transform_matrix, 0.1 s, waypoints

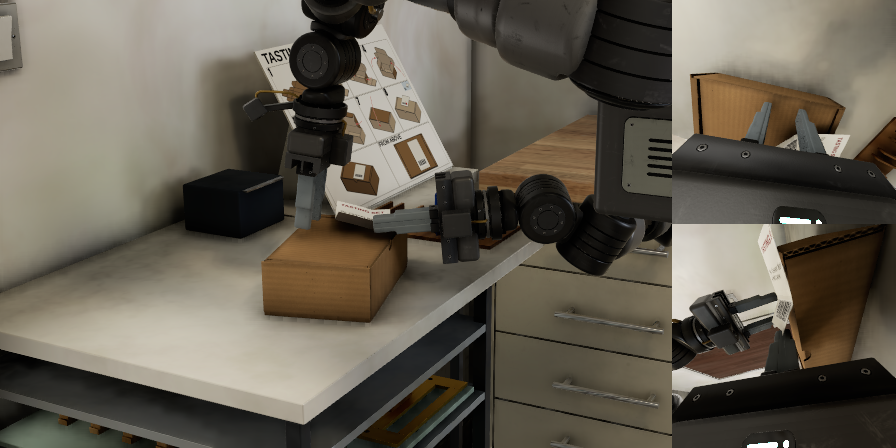R 483 -21 998, 87 48 -9, -9 -3 -100, 0. L 577 11 1005, 13 5 -99, 29 -96 0, 35. Camera -226 1183 1403, 52 -81 -28, -84 -54 -3
right matrix: 0.483 -0.085 0.872 0.483 -0.875 -0.025 0.483 -0.021 -0.019 -0.996 -0.087 0.998; gripper: 0.000
left matrix: 0.947 0.292 0.133 0.577 0.289 -0.956 0.045 0.011 0.140 -0.005 -0.990 1.005; gripper: 0.035

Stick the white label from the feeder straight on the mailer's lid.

right matrix: 0.483 -0.086 0.871 0.483 -0.876 -0.027 0.482 -0.020 -0.018 -0.996 -0.089 0.999
left matrix: 0.947 0.292 0.137 0.577 0.288 -0.957 0.043 0.012 0.143 -0.001 -0.990 1.006
